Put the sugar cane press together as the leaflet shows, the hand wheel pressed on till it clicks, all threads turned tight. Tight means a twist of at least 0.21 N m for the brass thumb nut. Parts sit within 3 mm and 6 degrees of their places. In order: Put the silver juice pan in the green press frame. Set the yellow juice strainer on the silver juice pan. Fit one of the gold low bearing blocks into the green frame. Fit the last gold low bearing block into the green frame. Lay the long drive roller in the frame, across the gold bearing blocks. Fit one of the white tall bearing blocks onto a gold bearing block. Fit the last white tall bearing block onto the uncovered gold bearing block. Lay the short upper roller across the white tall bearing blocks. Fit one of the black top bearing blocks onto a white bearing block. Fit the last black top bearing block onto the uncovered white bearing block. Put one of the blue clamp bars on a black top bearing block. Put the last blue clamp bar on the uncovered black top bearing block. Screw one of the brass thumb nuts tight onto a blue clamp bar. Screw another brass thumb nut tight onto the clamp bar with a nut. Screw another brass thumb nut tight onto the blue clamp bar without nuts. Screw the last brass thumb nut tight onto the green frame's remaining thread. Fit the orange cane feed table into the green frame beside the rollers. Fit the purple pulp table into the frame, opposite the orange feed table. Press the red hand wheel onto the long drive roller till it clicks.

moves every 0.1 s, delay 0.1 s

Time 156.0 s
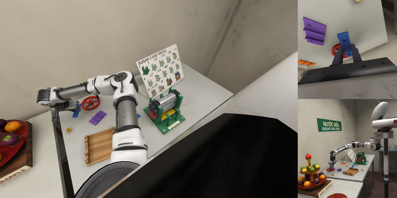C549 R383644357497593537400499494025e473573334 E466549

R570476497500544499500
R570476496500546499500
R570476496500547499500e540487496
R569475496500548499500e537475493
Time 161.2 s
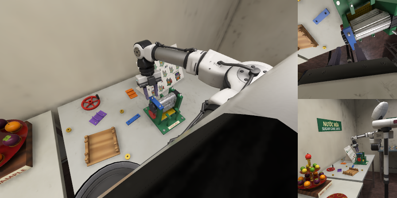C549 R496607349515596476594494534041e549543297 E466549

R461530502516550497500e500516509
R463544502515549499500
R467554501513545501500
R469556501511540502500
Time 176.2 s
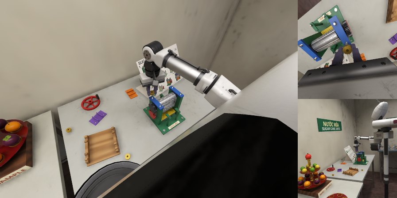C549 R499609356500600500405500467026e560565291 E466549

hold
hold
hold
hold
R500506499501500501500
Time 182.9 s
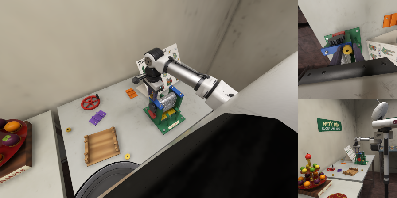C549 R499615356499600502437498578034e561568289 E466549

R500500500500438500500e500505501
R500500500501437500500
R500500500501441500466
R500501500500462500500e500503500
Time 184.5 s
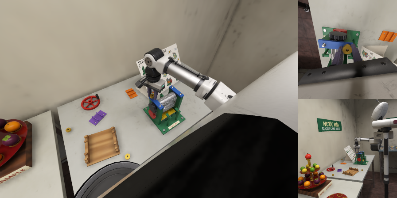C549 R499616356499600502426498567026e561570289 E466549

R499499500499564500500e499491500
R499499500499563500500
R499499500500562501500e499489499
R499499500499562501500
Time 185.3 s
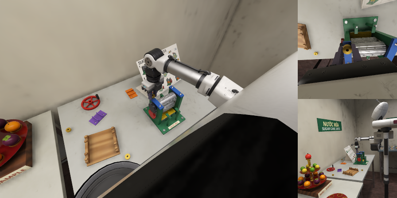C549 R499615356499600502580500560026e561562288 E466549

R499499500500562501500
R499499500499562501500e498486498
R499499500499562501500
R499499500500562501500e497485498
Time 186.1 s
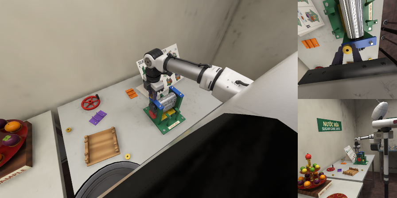C549 R499616355499600501545501411026e559551287 E466549

R500498500500559501500
R500498500500538501500
R500498500500515500500
hold
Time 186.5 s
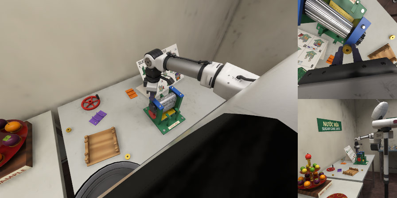C549 R499616356499600501481501402026e558546286 E466549

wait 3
R500497500
hold
hold
R500496500500500500510
R500496500500500500508
hold
hold
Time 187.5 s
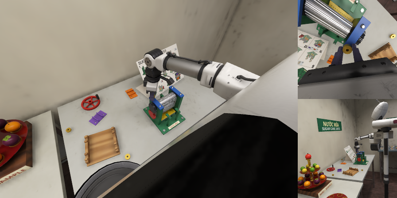C549 R499615356499600502481501402035e558546286 E466549

R500501499500487500500
R500501500500464500500e503509500
R500501500500446500500
R500500500500439500500e504515502
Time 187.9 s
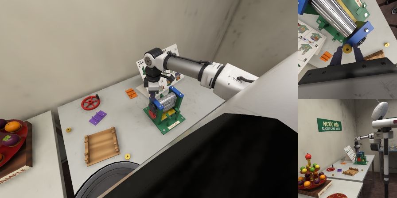C549 R499615356499600502512502401034e558547286 E466549

R500501499500438500500
R500500500501438500500e504514501
R500500500501438500500
R500500500500438499500e502513503
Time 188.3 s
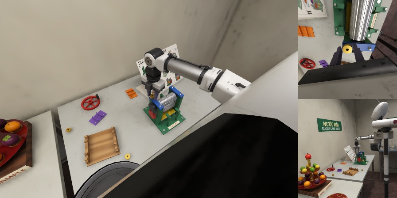C549 R499615356498600502584502445034e560554287 E466549

R500501500500438499500e501511503
R500500500500438500500
R500500500501438500500e502512501
R500500500501438500500
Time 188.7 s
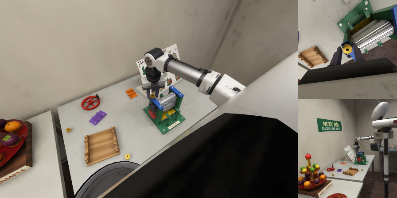C549 R499615356499600501596501529034e561559288 E466549

R499500500500438500500e501511502
R499500500500438499500
R500500500501437499500e500509502
R500500500501437500500e501507500
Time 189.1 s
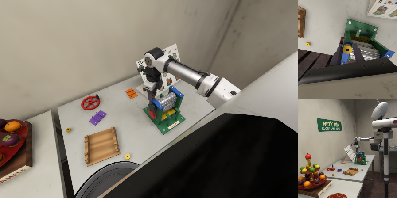C549 R499615356499600501540499592034e561564289 E466549

R500500500500438500500
R500500500500438500500e499508503
R500500500501438500500
R500500500501438500500e500507501
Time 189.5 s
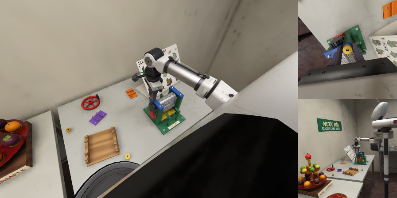C549 R499615356499600501455498589034e561568289 E466549

R500501499501438500500
R500500500501438499500e499506502
R500500500501438500500
R500500500500438500500e498504503
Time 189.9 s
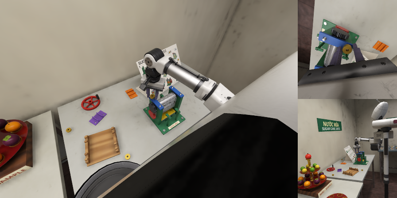C549 R499615356499600502403499523034e561572290 E466549

R500500500500451500466
R500500500500474499500
hold
R500500500500499500500
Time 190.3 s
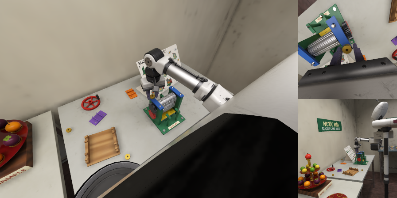C549 R499616356499600501405500468029e561574290 E466549

hold
hold
R499500500500514501500
R499500500500537501500e501495498
R499500500500555501500
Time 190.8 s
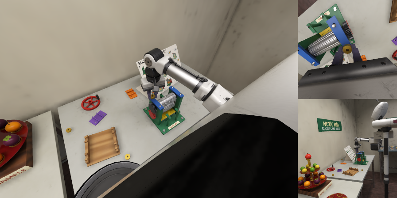C549 R499616356499600501404500473026e561574290 E466549

R499500500500561501500e501494498
R499500500500562501500e500493499
R499500500500562501500
R499500500500562501500e500492498
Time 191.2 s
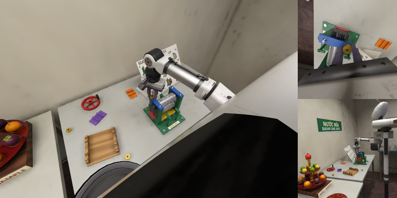C549 R499616356499600501414499551026e561571290 E466549

R499500500500562501500
R499500500500562501500e500491498
R499500500500562501500
R499500500500563501500e500490498
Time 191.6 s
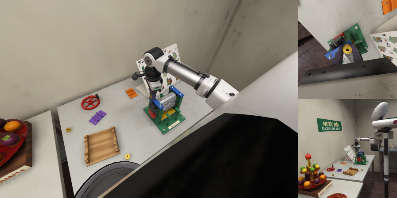C549 R499615356500600501483499599026e561566289 E466549

R499500500500563501500
R499500500500562501500e500491498
R499500500500562501500
R499500500500562501500e500489497
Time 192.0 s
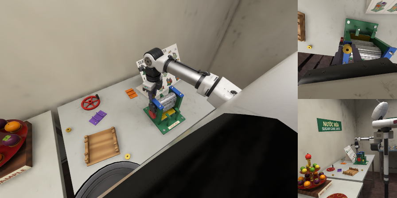C549 R499615356500600501565499576026e561563289 E466549

R499500499500562501500
R499500499500562501500e499487497
R499499499500562501500
R499499499500562501500e498486497
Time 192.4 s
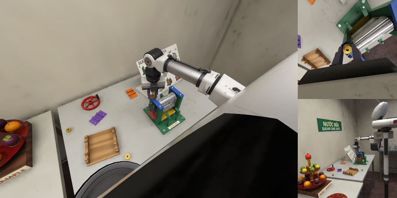C549 R499615356500600501600500499026e560559288 E466549

R499499500500562501500
R499499500500562501500e497484497
R499499500500562501500
R499499500500562501500e497483496
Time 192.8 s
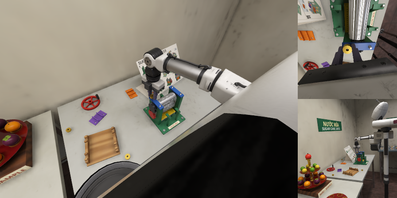C549 R499615356500600501564501423026e559553287 E466549

R499499500500563501500
R500499500500550501500
R499499500500526501500
hold
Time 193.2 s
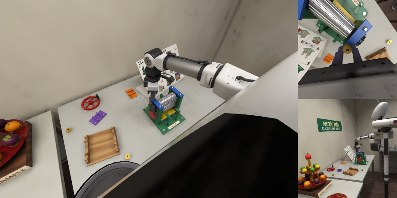C549 R499615356500600501487501401026e558547287 E466549

hold
hold
R500499500500500501510
R500499500500500501508
hold
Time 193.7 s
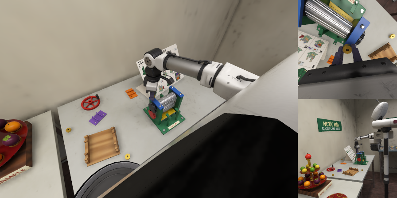C549 R499615356499600501480501402026e558547286 E466549

hold
R500500500500487500500e501501499
R500500500501463500500
R500500500501445500500e504513501
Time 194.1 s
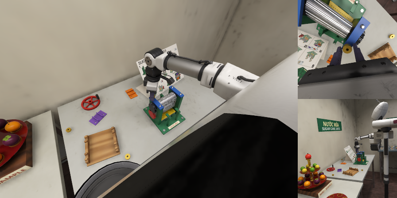C549 R499615356499600501486501401034e558547286 E466549

R500501500500439500500
R500500500500438499500e503514503
R500500500501438500500
R500500500501438500500e502512502
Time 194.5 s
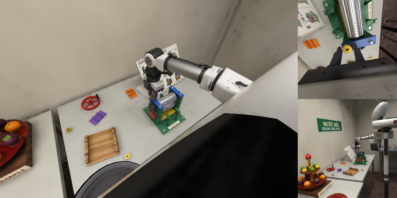C549 R499615356499600501562502421034e559553287 E466549

R500501500500438500500
R500501500500438499500e501511503
R499500500500438500500
R500499500501438500500e501511502
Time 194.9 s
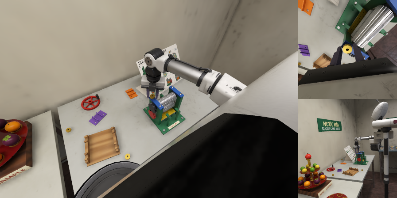C549 R499615356499600501600501497034e561559288 E466549

R500500500501438500500
R500501499501438499500e501509501
R499500500501438499500
R500500500500438500500e500508502
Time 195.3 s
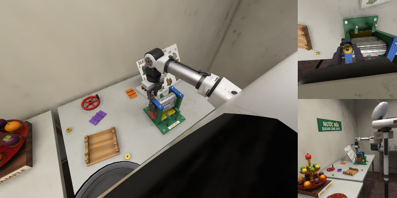C549 R499615356499600502567500574034e561564288 E466549

R500500500500438500500
R500500500501438500500e500507501
R500500500501437500500
R500500500501437499500e500506501
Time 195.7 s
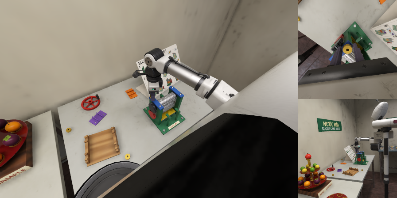C549 R499615356498600501486498599034e561568289 E466549

R500500500500438499500
R500500500500438500500e500506501
R500500500500438500500
R500500500501438500500e500505500
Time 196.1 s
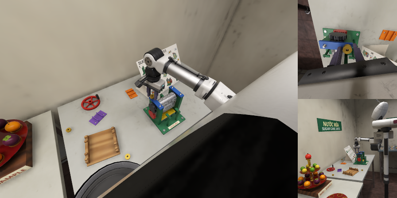C549 R499615355499600501415498553034e561570290 E466549

R500500500501438500500
R500500500500451500466
R500500500500474500500
hold
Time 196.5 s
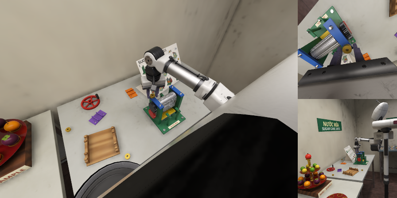C549 R499614355499600501403499474034e561572290 E466549

hold
hold
hold
hold
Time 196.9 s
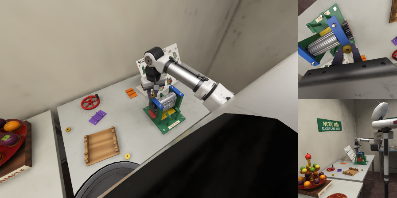C549 R499614356499600501405499468026e561573290 E466549

hold
R499500500500513500500e500496500
R499500500500536500500
R499500500500555500500e501491498
R499500500500562500500
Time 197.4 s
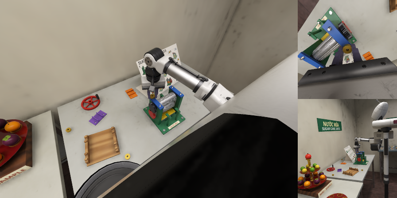C549 R499615356499600502400499499026e561573290 E466549

R499500500499563501500e500491499
R499500500499562501500
R499500500500562501500e499492500
R499500500500562500500
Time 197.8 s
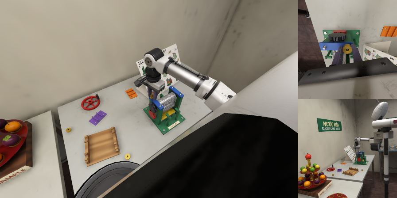C549 R499615356499600501435498576026e561570290 E466549

R499500500499562501500e500493499
R499500500499562501500
R499500500499562501500e500490498
R499500500499562500500
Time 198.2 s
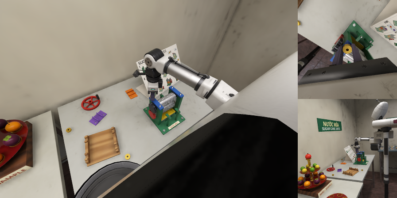C549 R499616356499600502516499599026e561567289 E466549

R499500500499562500500e499489499
R499500500499563501500
R499500500499563501500e499488498
R499500499499562501500
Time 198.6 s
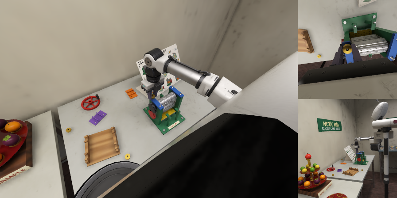C549 R499615356499600502586500551026e561563289 E466549

R499500499499562501500e499486497
R499500499499562501500
R499500500499562501500
R499499500500562501500e498488498
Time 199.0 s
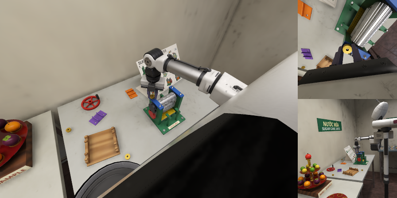C549 R499615356500600502594501467026e560557288 E466549

R499499500500562501500
R499499500500562501500e498484496
R500499500500562501500
R500499500500562501500e497484496
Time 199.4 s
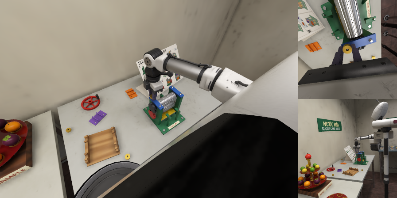C549 R499616356500600501536501407026e559552287 E466549

R499499500500550501500
R499499500500527501500
hold
hold
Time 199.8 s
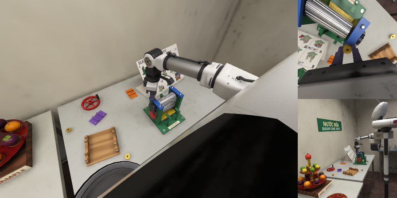C549 R499616356499600501480501402026e558547287 E466549

hold
R500499500500499501510
R500499500500499501508
hold
hold
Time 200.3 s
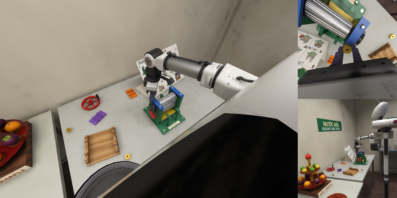C549 R499616356499600501481501402029e558547286 E466549

hold
hold
R500500500500488500500e500501500
R500500500501465500500
R500500500501447500500e504513501
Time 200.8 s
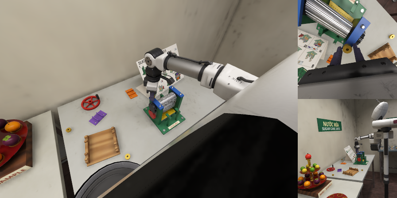C549 R499615356499600501486501401034e558548286 E466549

R500501499500440500500
R500500500500439499500e503514503
R500501500501439499500
R500500500501439500500e502512502
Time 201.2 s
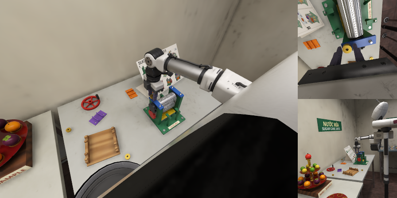C549 R499615356499600501560502420034e560554287 E466549

R499500500500439500500
R500500500500439500500e501510502
R500501500500439500500
R500500500501439500500e501512502
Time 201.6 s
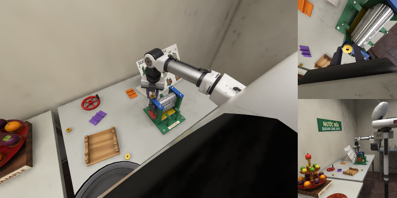C549 R499615356498600501600502493034e561559288 E466549

R499500500501439500500
R500500500501439499500e500508502
R500500500501439499500
R500500500500439500500e499507503
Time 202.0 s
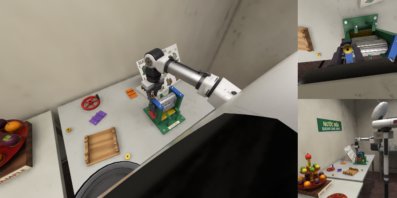C549 R499615356499600502570500571034e561564288 E466549

R500500500500439500500
R500500500501439500500e500506501
R500500500501439500500
R500500500501439499500e500506501
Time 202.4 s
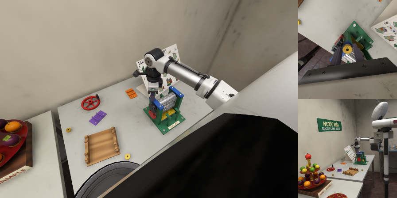C549 R499615356498600501492499600034e561568289 E466549

R499500500501439499500
R500500500500439500500e500506501
R500500500500439500500
R500500500500452500466
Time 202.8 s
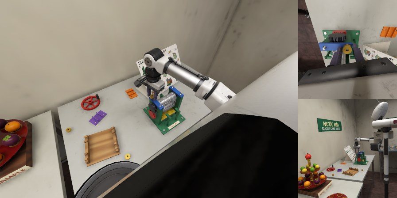C549 R499615356499600501420498559034e561570290 E466549

R500500500500474500500
hold
hold
hold
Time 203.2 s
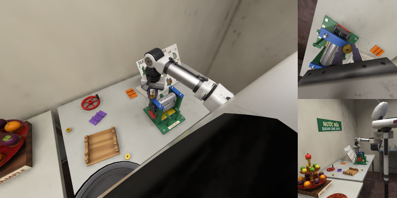C549 R499615355499600501402499519026e561572290 E466549

hold
R499500500501513500500e501495498
R499500500500534500500
R499500500500551500500e501493498
R499500500500557500500
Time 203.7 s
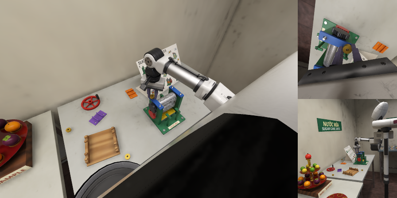C549 R499615355499600501408499539026e561571290 E466549

R499500500500558500500e500492499
R500500500500558501500
R500500500500559501500e500491498
R500500500499559501500
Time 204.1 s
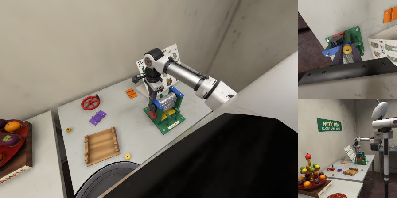C549 R499615356499600502464498593026e561569289 E466549

R500500500499558501500e500490498
R500500500499558500500
R500500499499558500500
R500500499499558500500e499490499
